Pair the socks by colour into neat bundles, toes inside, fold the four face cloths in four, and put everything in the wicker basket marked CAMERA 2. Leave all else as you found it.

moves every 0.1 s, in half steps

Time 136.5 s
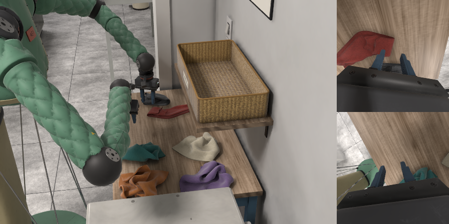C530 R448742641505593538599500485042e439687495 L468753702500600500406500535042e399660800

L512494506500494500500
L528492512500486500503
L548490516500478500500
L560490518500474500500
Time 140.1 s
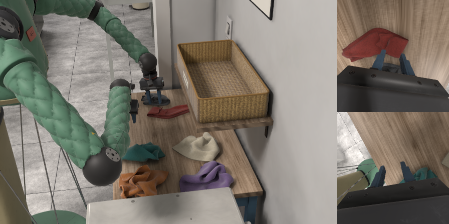C530 R448741641506593537599500485042e439687495 L476755701513599494404514524040e396662800

L466518494502524488500
L480520496502514494500
L488520498
L494520498
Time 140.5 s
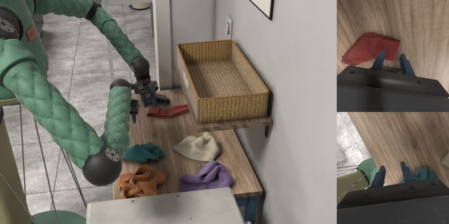C530 R448741641505593537599500485042e439687495 L471760701517598493408518535040e393663802

L496522498
L496526498
L496526498
L496522498
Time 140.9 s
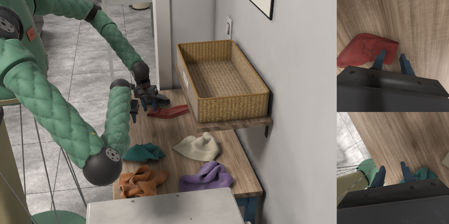C530 R448741641506593537599500485042e439687495 L470766701517598493408518535040e393666800

L498514498
L498506498
hold
hold
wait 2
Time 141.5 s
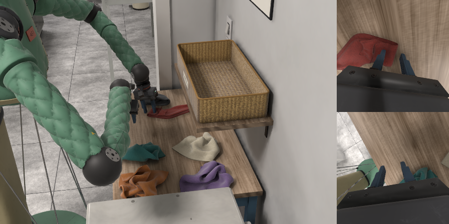C530 R448741641506593537599500485042e439687495 L470768701517598493408518535040e393666800

L500502498500500500493
L502502496500500498500
L506502494498500494492
L506500494496500490500
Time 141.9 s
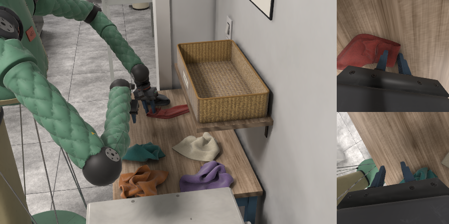C530 R448741641505593537599500485042e439687495 L471768700520598493408521535027e393667800

L504500496496500488494
L506500496494500486500
L506500496494500488493
L508504494496500492500
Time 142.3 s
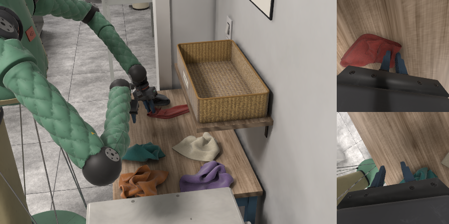C530 R448741641506593537599500485042e439687495 L472768700528595489411530534015e390667801

L506504496500500496495
L506504496
L504504496500500500497
hold
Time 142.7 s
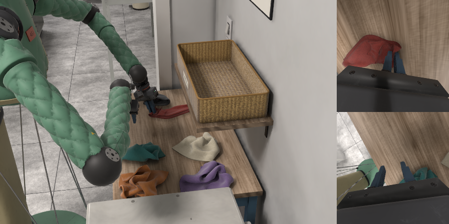C530 R448742641506593538599500485042e439687495 L474768699529595489411531534007e390668801

L498506498500500500497
hold
hold
L498506500
hold
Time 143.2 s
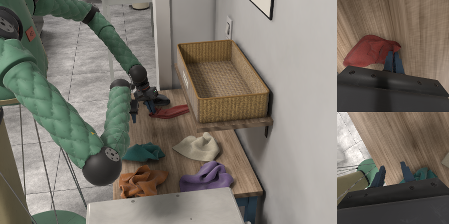C530 R448741641506593537599500485042e440687495 L474767699529595488411532534004e390668801

L498504500502500502490
hold
hold
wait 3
L498498498502498502500
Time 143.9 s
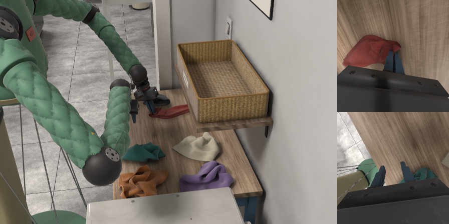C530 R448741641506593537599500485042e440687495 L474767699529595489411531534003e390668801

L498492498502498504500
L502482498502496506500
L506472498502496508500
L508468496504494510500
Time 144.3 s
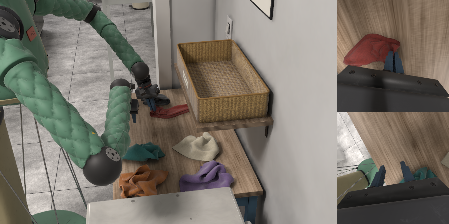C530 R448741641505593537599500485042e439687495 L475764699524597491409526532003e392667800

L508470496504492512500
L512472494504488514500e540492484
L516474496506486518500
L520478496506484520500
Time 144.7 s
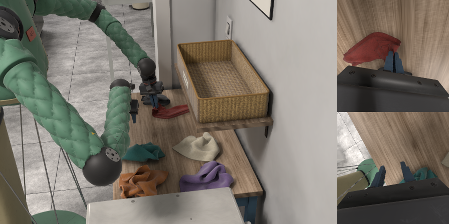C530 R448741641506593537599500485042e439687495 L478759699514599496404514524003e398665798

L522480496504484520500
L520482498504486516500
L514486498504490510500
L504492498
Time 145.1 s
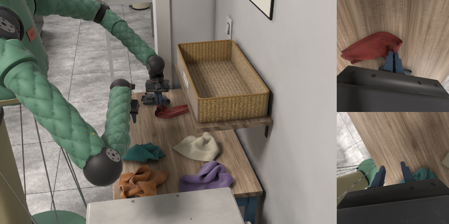C530 R448741641505593537599500485042e440687495 L482756698504600499401504515003e405665794

L500496498
hold
hold
hold
L500498498500500502500
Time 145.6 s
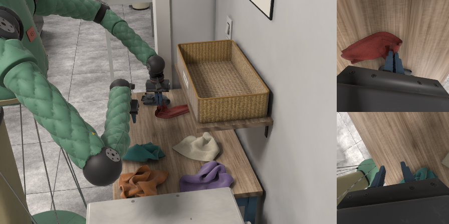C530 R448741641506593537599500485042e439687495 L482756699504600499401504515003e405665794

L502496498500498504500
L506492498500494506500
L512488498502490512500
L522486500502486518500
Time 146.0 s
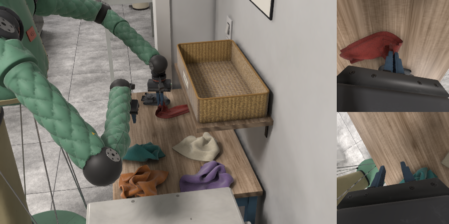C530 R448741641506593537599500485042e439687495 L484755699499600500401499511003e407665793

L526486498502482522500
L526490500502482522500
L524494500502482520500
L526498502500482520500
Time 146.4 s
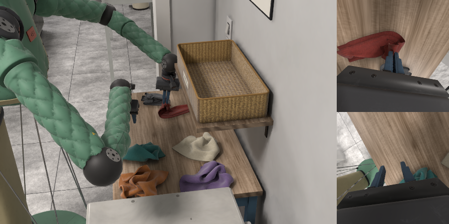C530 R448742641505593537599500485042e440687495 L490754699483599499401483498003e414666788

L526502502500484520500
L526506504498484520500
L524508502498484520500
L522510502498486520500
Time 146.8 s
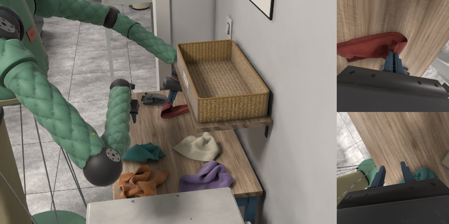C530 R448741641506593537599500485042e439687495 L495755700469595495406468487003e420668782

L520512502498488518500
L518516504498488516500
L514516502498488514500
L510514502498492512500
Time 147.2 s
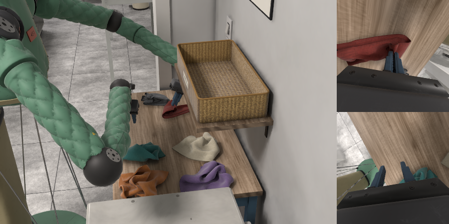C530 R448741641506593538599500485042e439687495 L500759701458590490412456480003e424671776

L504508502498496508500
L500502498
hold
hold
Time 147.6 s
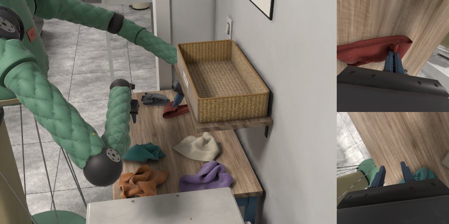C530 R448741641506593538599500485042e439687495 L501760701455588488414453479003e425672774

hold
L500500500
L500504500
L502508500
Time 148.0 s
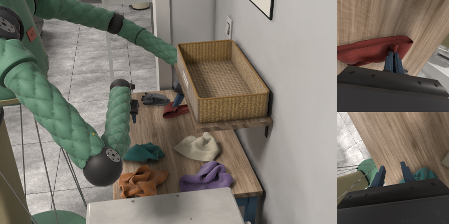C530 R448741641506593538599500485042e439687495 L501761701455588488414453479003e425673774

L502508502
L502506502
L502504500
hold
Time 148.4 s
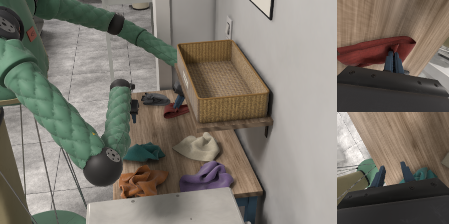C530 R448741641506593538599500485042e439687495 L502763701455588488414453479003e426673773

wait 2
L500498500500500500510
L504498502500500498515
L508496502502498496500
L510494502502498496512e514494490
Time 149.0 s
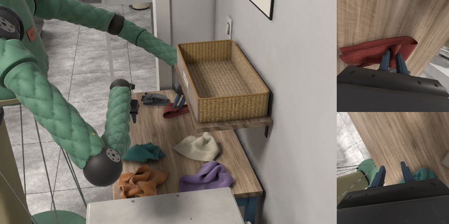C530 R448741641506593538599500485042e439687495 L503763702456589489414454478018e426673773

L508490500502500492500
L504482500504498486503
L502466502506496480500
L502454502506496476504
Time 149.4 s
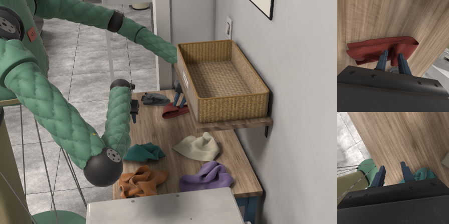C530 R448741641505593538599500485042e440687495 L504760702465593491410463475028e424670777

L502460500506494474500
L506476500506492476506
L516490504506490478500
L528496506506488478506
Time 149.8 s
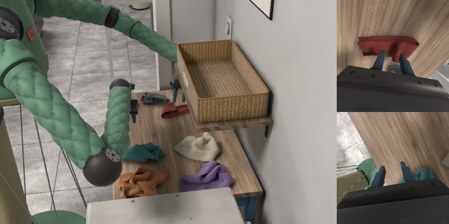C530 R448741641506593538599500485042e439687495 L507754703482598494407481469038e420667782

L538502508504488478500
L546502508504488478503
L540502508504490482500
L532502506504492486500
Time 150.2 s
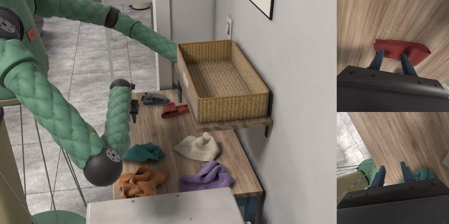C530 R448741641505593538599500485042e440687495 L516756705497600496408496461047e420668782

L518500502502496492500
L506496498500498496500
L498496498
hold
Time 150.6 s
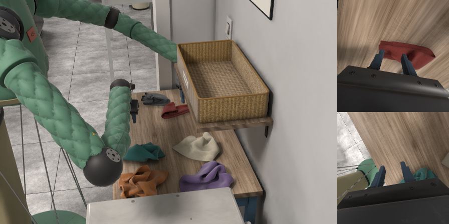C530 R448741641506593538599500485042e440687495 L518756705501600497409500459047e420668782

L498498500
L506504504500500502500e518500484
L514512510500500504500
L522518516500500508500
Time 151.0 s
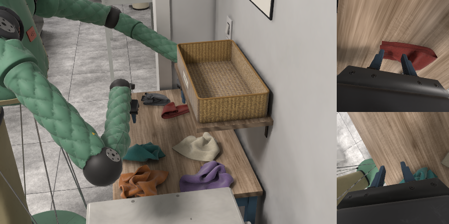C530 R448741641506593538599500485042e439687495 L520757707500600496409498459047e421667781

L524526520502500510500
L518524514502500508500
L506522504500500506500
L500518502
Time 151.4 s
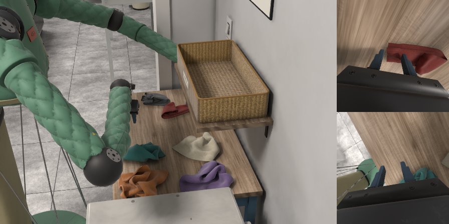C530 R448742641505593538599500485042e439687495 L524763710493600497409492459047e425670776

L498516500
L498516498
L498514498
L500508498
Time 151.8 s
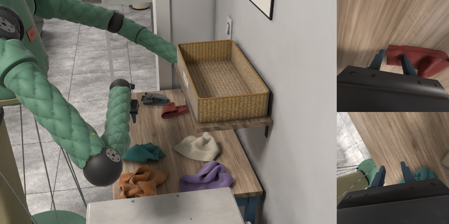C530 R448741641506593538599500485042e439687495 L524767710493600497409492459047e425672775

L500506498
hold
hold
hold
L498502500500500498497
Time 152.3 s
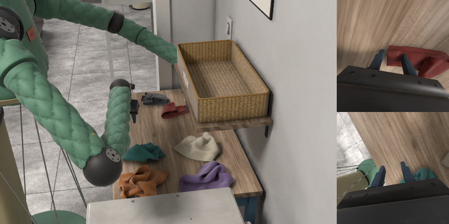C530 R448741641506593538599500485042e439687495 L524768710493600497409492459048e425672774

L496502500500500498491
L492502498500500500500
L490502496500500502489
L490502496500500502500
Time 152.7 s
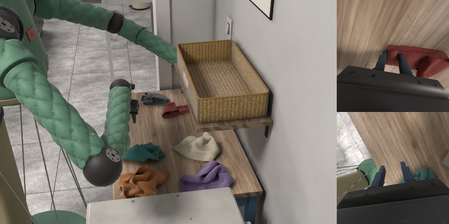C530 R448741641506593538599500485042e439687495 L523768709492600496409491459031e425672775

L490502496498500502493
L488502496498500504500
L488504496498500504493
L488504494
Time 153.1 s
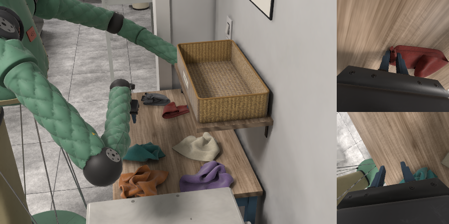C530 R448741641506593538599500485042e439687495 L522768709489599495410488459017e425672775

L488504496500500502493
L488504496
L488506496500500500495
L488506496
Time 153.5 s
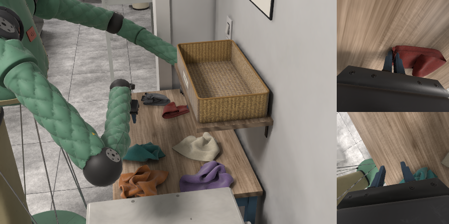C530 R448741641506593538599500485042e439687495 L520768708489599495410488459006e424672775

L490506496
hold
L492506498
hold
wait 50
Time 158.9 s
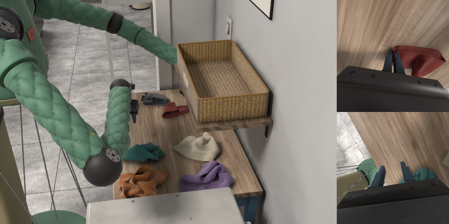C530 R448741641506593538599500485042e439687495 L520768708489599495410488459006e424673775

L494498498
L492492498500502502500
L490482496500502502490
L490472494
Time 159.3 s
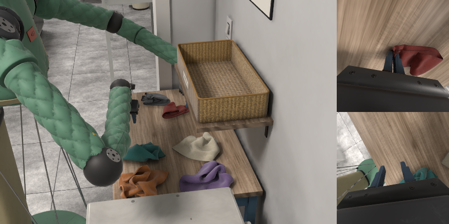C530 R448741641505593538599500485042e439687495 L518766707488599495409487460005e424672776

L490466494500502500500
L488468496500504500500e508486502
L486468494502504496500
L484468494502504492500
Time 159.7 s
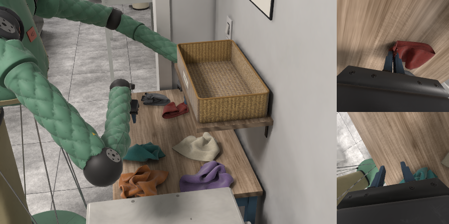C530 R448741641506593538599500485042e439687495 L516759706490599496408489462005e423668779

L480472490504506490500
L478472490504506490500
L476476490504506490500
L476478490504506488500
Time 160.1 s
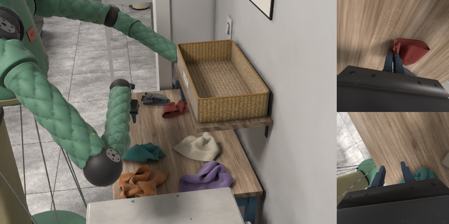C530 R448741641506593538599500485042e440687495 L512754705497600499406497466005e420666783

L474482488504508486500
L474486488504510484500
L472490488506510482500
L472490488506508482500
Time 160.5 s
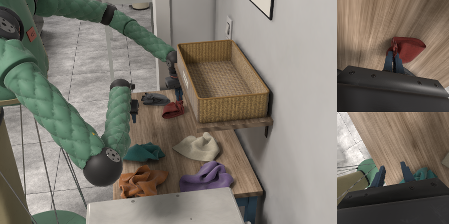C530 R448741641505593538599500485042e440687495 L507752703510599503405510472005e415665787

L474492488504508484500
L480494492504506488500
L490496496
hold
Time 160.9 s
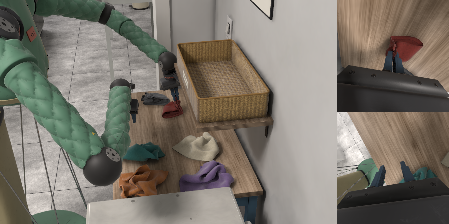C530 R448741641506593537599500485042e440687495 L503751701517599504405517475005e412665790

hold
L498496498
L494496496500502496500
L490498496502504494500
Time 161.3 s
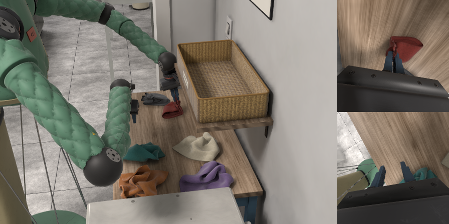C530 R448741641505593538599500485042e440687495 L503752701518598504405518476005e412665790

L484502494502504490500
L478506492504506484500
L474510492504508482500
L476512492504508480500
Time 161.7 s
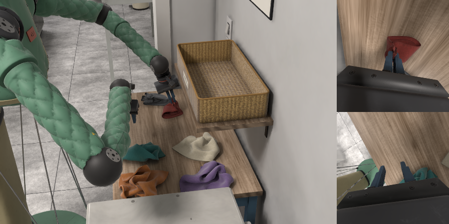C530 R448741641506593538599500485042e440687495 L499753700529596506406529481005e408666792

L478512492504506480500
L480514492504506482500
L482514494504504482500e490510500
L482518496502504482500
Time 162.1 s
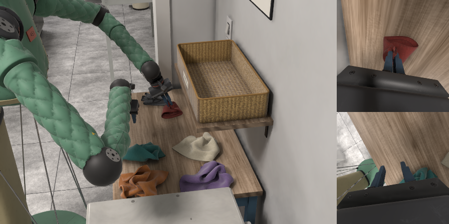C530 R448741641506593538599500485042e440687495 L495757699541591507410542485005e404668793

L484518496502504486500
L488514496502502490500
L494506496502502492500
L496502498
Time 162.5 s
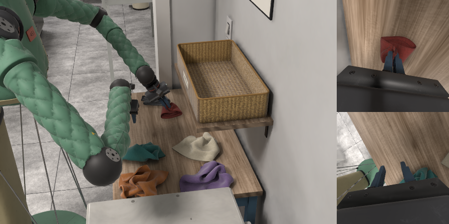C530 R448741641506593537599500485042e439687495 L493760698548588507413548488005e401671794

hold
hold
hold
L494498498500500500510
L492498498500500500519
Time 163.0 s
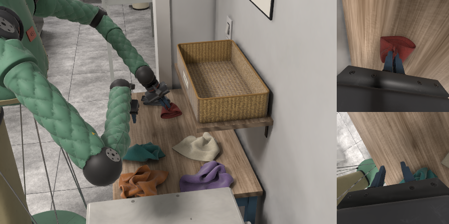C530 R448741641506593537599500485042e440687495 L493760698548588507413548487009e400671794

L488498498
L484494498500500500511
L482484496500500506500
L484472496498500514505
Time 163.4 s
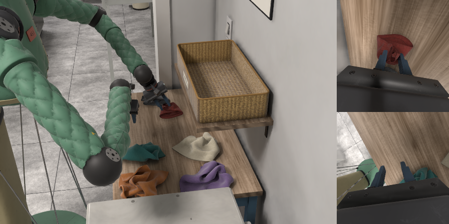C530 R448741641506593537599500485042e439687495 L490758698545589507412545487036e399670795

L486460496498500520500
L488452496498500522515
L494454494496500522500
L498462492496502522516
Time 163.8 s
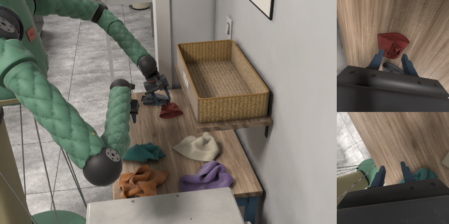C530 R448741641506593537599500485042e439687495 L488750698530595504406531486060e402665796

L502466490498502522500
L506470488498502522515
L510472484498504522500
L512476482498504522508
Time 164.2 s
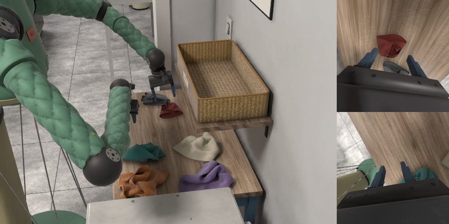C530 R448741641506593537599500485042e439687495 L490744695515599502402515489090e408662794

L512482484498502518500
L508490488498500512500
L504494492
L500494496500500502500
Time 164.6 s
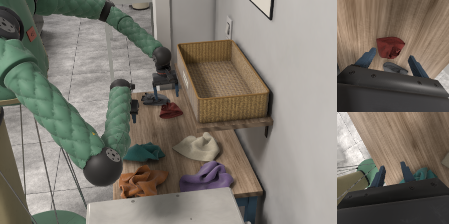C530 R448741641505593538599500485042e440687495 L492743693507600501401507489090e412661791

hold
hold
L492498512500502500495e500492504
L482500528500506502486
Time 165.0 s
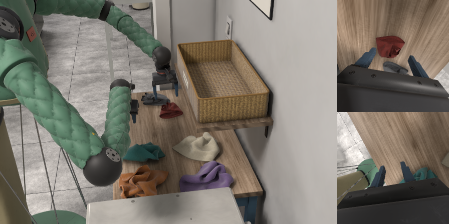C530 R448742641505593538599500485042e439687495 L491743695506600501401506490084e412661792

L472498544500508504500
L464498554500510506491
L460496556500512506500
L458496554500512506492
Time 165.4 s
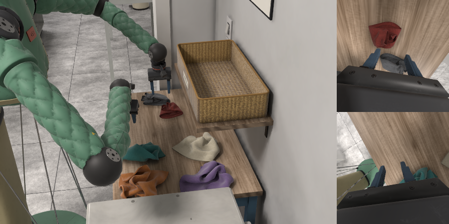C530 R448741641506593537599500485042e439687495 L483743706503600500400503498059e404656798

L458498552500512506500
L458500550500510504497
L458506546500510502500
L456514544500512502496
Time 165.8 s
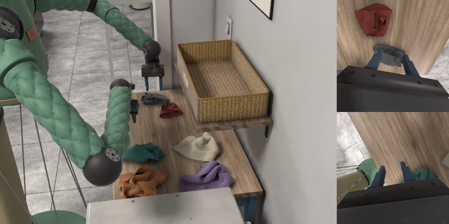C530 R448741641505593538599500485042e439687494 L475744717500600500400500506052e394652805

L454524542502512500500
L456530540502512500500
L464528530500510500500
L472522522500508500500e486496506
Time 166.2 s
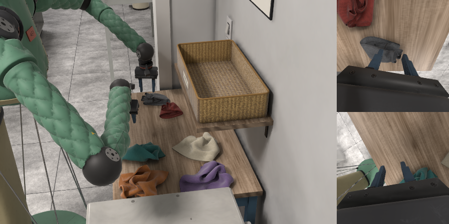C530 R448741641506593537599500485042e439687494 L466751725500600500401500514052e385651809

L486510508
hold
hold
hold
Le502512496
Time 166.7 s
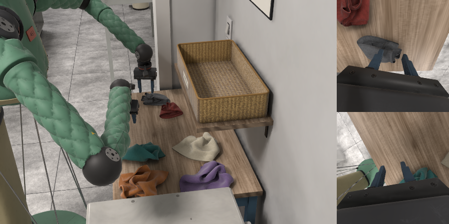C530 R448742641505593537599500485042e439687494 L466752725500600500401500515052e384650810

Le494526494
Le486540492
Le484542492
Le486540490
